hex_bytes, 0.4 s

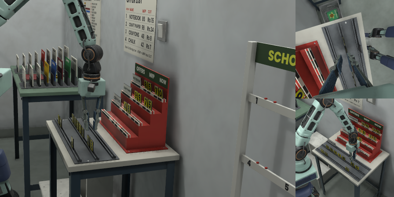R -199 486 1480, 0 100 0, -93 0 -37, 21. Base. Camera 572, 1 24 97, 100 -5 0

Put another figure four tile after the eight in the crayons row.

8398618A5800800800D90800800800
